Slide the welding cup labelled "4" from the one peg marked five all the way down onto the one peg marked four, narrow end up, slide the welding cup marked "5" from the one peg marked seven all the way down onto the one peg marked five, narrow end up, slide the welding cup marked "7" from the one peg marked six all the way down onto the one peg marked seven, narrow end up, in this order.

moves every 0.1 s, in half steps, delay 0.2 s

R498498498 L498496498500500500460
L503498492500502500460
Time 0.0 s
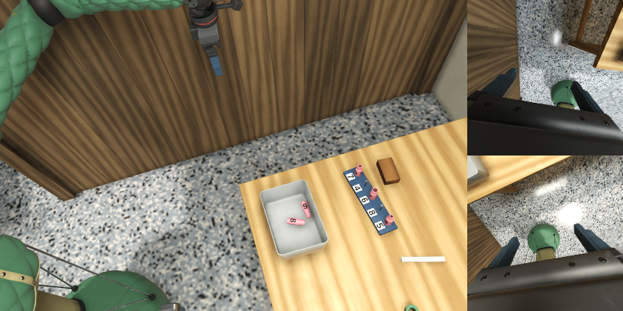C558 R446668252500600500510500401110e413631132 L456676434500600500511500401110e335638470

L508498487500502498460
L521502472498504496460
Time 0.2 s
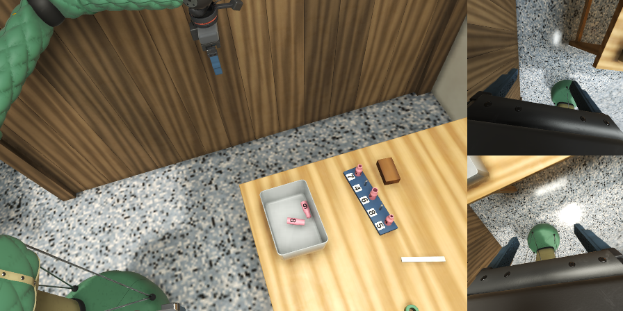C558 R446668252500600500510500401110e413631132 L456676433500600500510500401083e335638470

L537504458499508494466
L553508441499512492500
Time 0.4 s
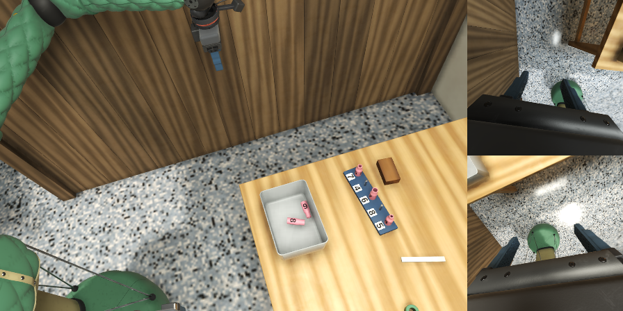C558 R446668252500600500510500401110e413631132 L458676431501600499509499400044e337638469

L564510429497514492500
L571512419497516490500e582494467
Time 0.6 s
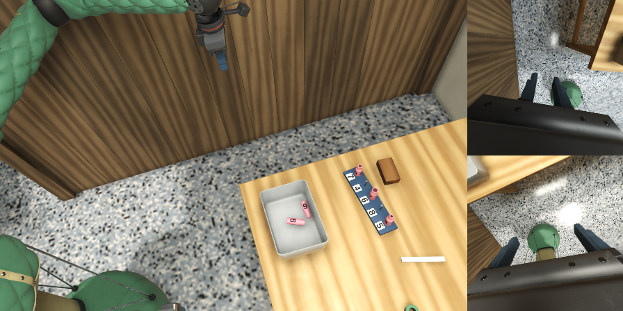C558 R446668252500600500510500401110e413631132 L464678426504600499505499400030e342637467

L574514418497516490500e580492465
L574510418497516488500
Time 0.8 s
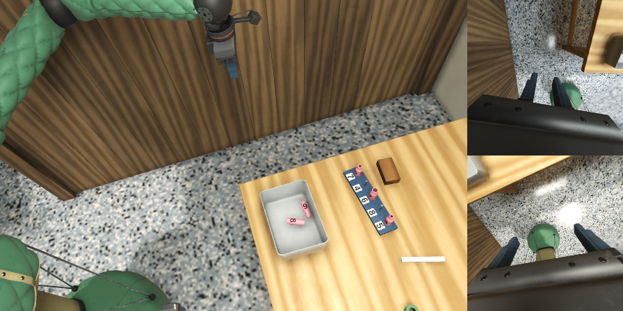C558 R446668252500600500510500401110e413631132 L472680417507600497499497400030e350637464

L573512420495516487500
L573512420495516487500
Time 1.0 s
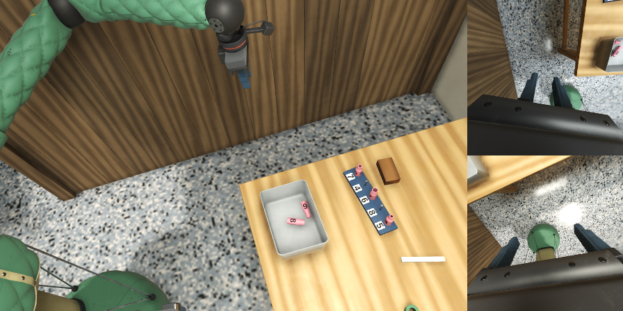C558 R446668252500600500510500401110e413631132 L478681411509600496494497400030e354636463

L573514420497516490500
L574512418497518488500e582504449
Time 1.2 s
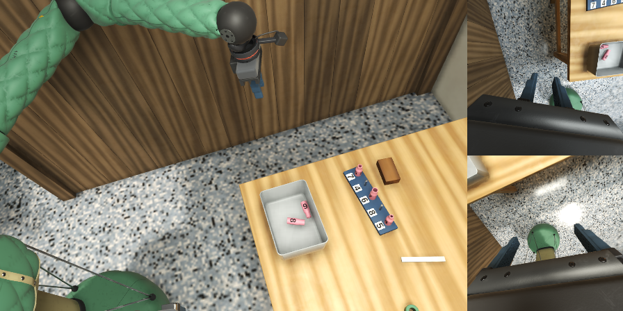C558 R446668252500600500510500401110e413630132 L488683401514599493487495401030e365637457

L574512416497518488500
L574510418497516488500
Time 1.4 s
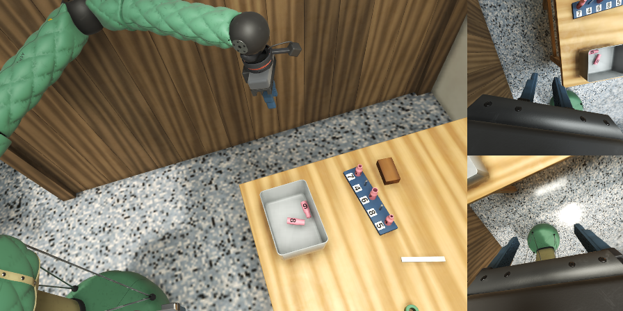C558 R446668252500600500510500401110e413630132 L496685392517598491480495402030e373637453

L574512418495516487500
L573512420495516487500e580516436
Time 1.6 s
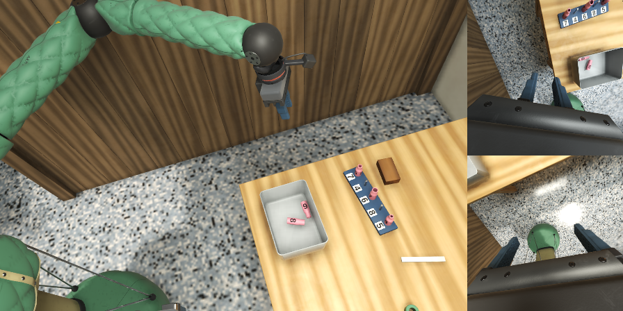C558 R446668252500600500510500401110e413630132 L504687383520597489474495404030e380638447

L573512420497516490500e574514434
L574512416497516488500e574516430
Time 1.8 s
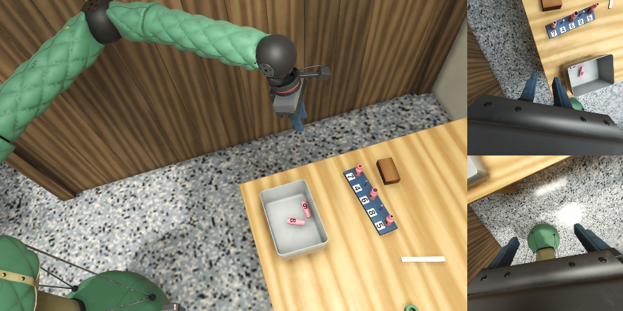C558 R446668252500600500510500401110e413630132 L512688375523596486468494405030e387639442

L574514416497516488500e577524424
L574512418495516487500e571524423
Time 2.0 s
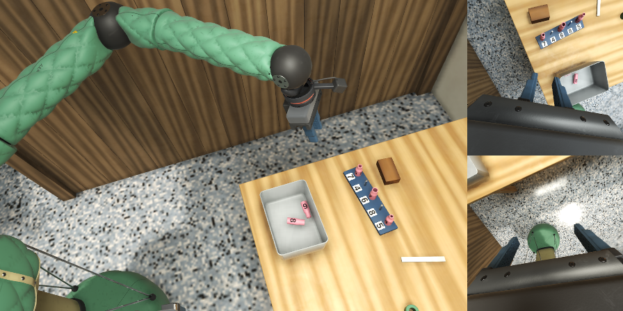C558 R446668252500600500510500401110e413630132 L520690366526595484462495408030e394640436

L574512418495516487500e572524417
L573514420497518488500
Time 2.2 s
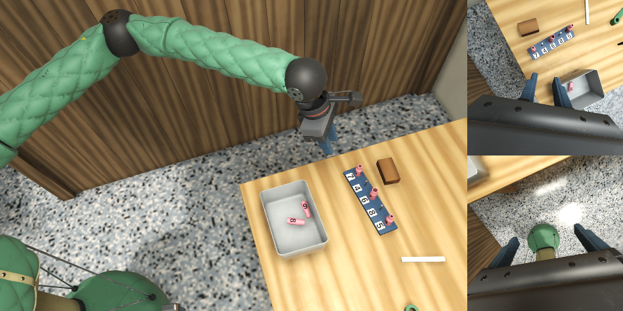C558 R446668252500600500510500401110e413630132 L529692357529594481456495410030e401642429

L573512420497518488500
L567518425495518487500
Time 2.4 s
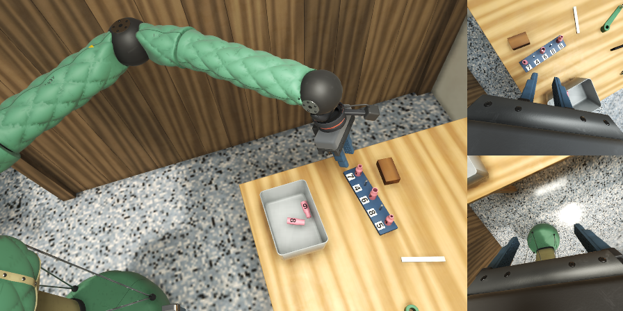C558 R446668252500600500510500401110e413630132 L537693349531592478451496413030e407644421

L557522436496518485500
L550532445497516488500e540536428
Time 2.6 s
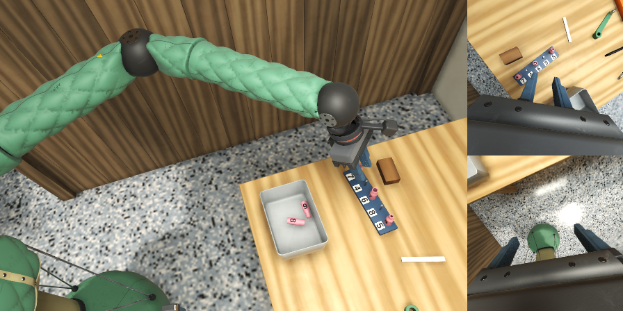C558 R446668252500600500510500401110e413630132 L544696341533591474445496417030e413647413

L548544451497512490500e541538424
L541554456497508494500
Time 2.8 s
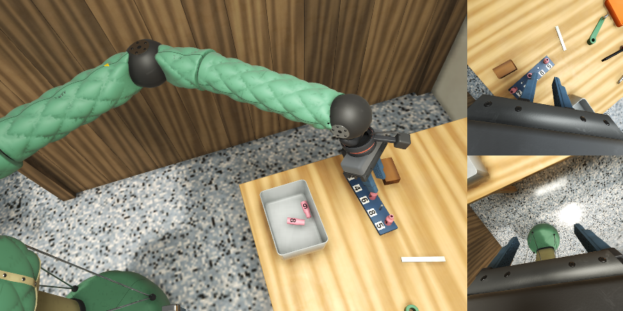C558 R446668252500600500510500401110e413630132 L550699335535589471439498420030e416650407

L532556465499506494500
L521552476499506494500
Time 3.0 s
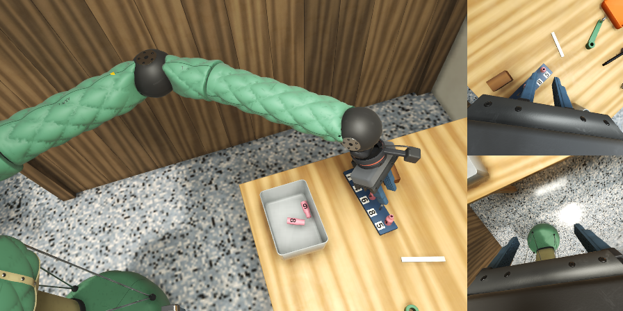C558 R446668252500600500510500401110e413629132 L555705329536588469437498423030e420653401

L511534489498504496500
L504518496498502496500
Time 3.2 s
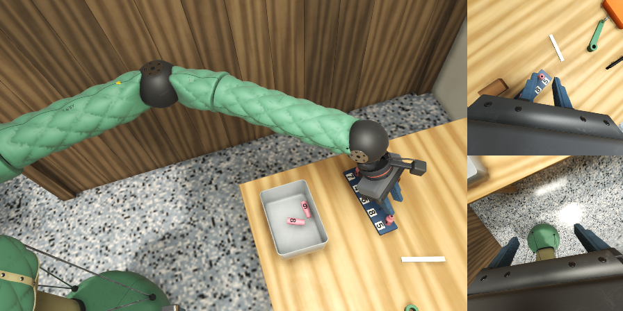C558 R446668252500600500510500401110e413630132 L558711326537587468435499424030e421657397

L500506498
hold
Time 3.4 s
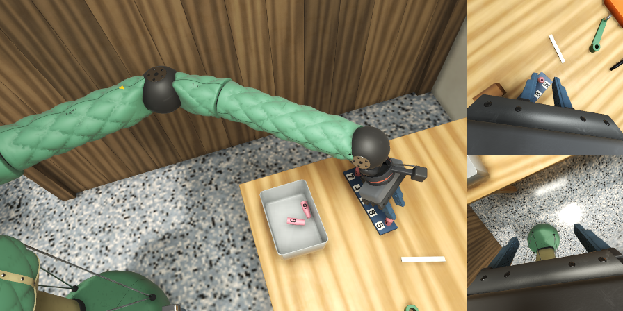C558 R446668252500600500510500401110e413630132 L559714326537587467434500425030e422659396

hold
hold
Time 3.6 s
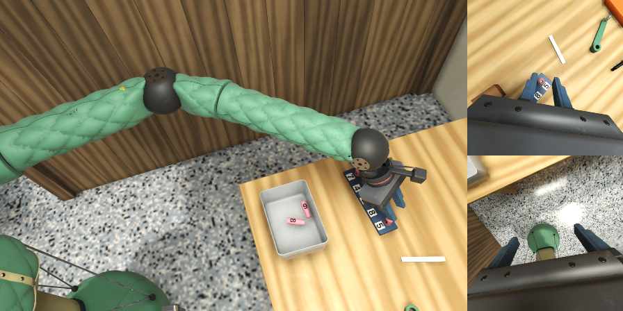C558 R446668252500600500510500401110e413630132 L559714325538586467434500425030e421659396

L498498502
hold
L496494504
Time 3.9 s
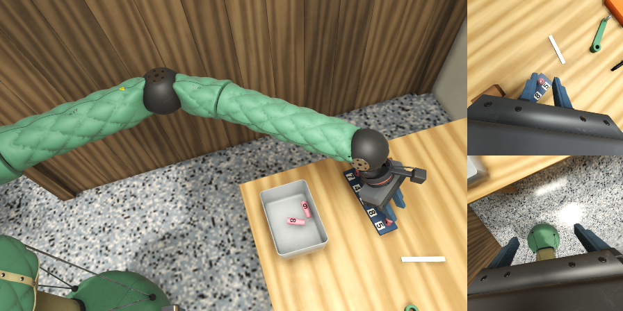C558 R446668252500600500510500401110e413630131 L559714325538586467434500425030e422659396

hold
hold
